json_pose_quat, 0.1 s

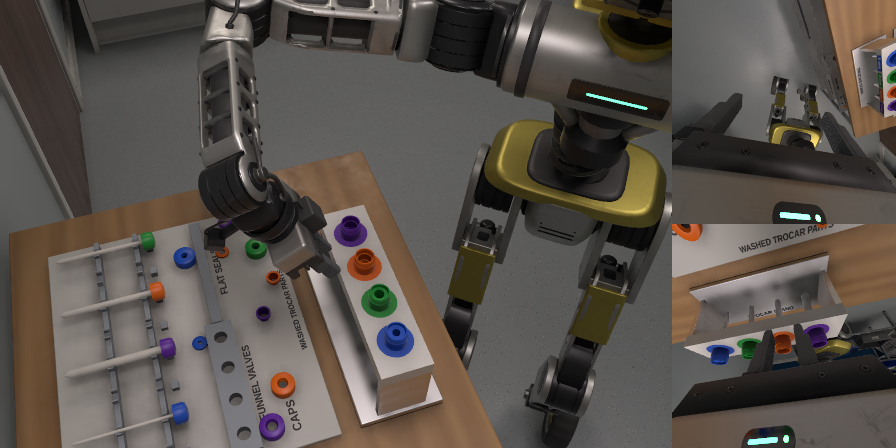R 356 -295 154, -32 38 -87, -77 -64 0, 28. L 307 149 382, 0 0 -100, 0 -100 0, 110. Base. Camera 848 -81 910, -57 -23 -79, -37 93 0
{"right": {"position": [0.356, -0.295, 0.154], "rotation": [0.110, -0.875, 0.408, 0.234], "gripper": 0.028}, "left": {"position": [0.307, 0.149, 0.382], "rotation": [0.001, 1.000, 0.000, 0.000], "gripper": 0.110}, "base": [0.000, 0.000, 0.000]}

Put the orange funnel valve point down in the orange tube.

{"right": {"position": [0.346, -0.336, 0.128], "rotation": [0.108, -0.876, 0.408, 0.234], "gripper": 0.027}}
